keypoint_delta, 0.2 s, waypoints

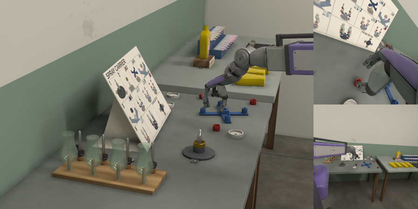R 219 617 1746, -1 100 -1, -74 0 67, 48, tips 15 16 122, 24 79 123, 6 79 123, -9 31 78, -18 33 70. Base. Camera 720, 1 33 94, 100 -2 0

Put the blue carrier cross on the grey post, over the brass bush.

R515507542496499489508499512t500500500i500500500m500500500r500500499l501499500
